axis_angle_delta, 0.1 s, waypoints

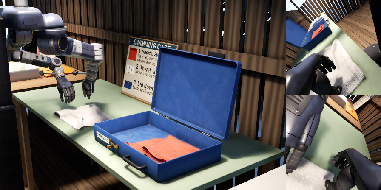R 472 274 84, -1 -3 -100, 21 98 -3, 46, tips 15 16 124, 21 77 126, 4 77 125, -13 78 122, -27 80 109. L 322 275 83, 0 -10 -100, -2 99 -10, 46, tips 15 -16 125, 21 -78 125, 4 -78 125, -13 -77 122, -28 -80 109. Base. Camera -512 -1679 716, 56 78 -28, 81 -59 -1

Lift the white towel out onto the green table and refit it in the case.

right position: 0.0 0.0 1.0; rotation: 0.90 -0.16 0.41 0.9; gripper: 4.6; thumb: 0.0 0.0 0.0; index: 0.0 0.1 0.0; middle: 0.0 0.1 0.0; ring: 0.0 0.0 0.0; little: 0.0 -0.1 0.0
left position: 0.0 0.0 1.0; rotation: 0.99 -0.16 0.05 0.6; gripper: 4.7; thumb: 0.0 0.1 0.0; index: 0.0 -0.1 0.0; middle: 0.0 0.0 0.0; ring: 0.0 0.0 0.0; little: 0.0 0.0 0.0
base: 0.0 0.0 0.0
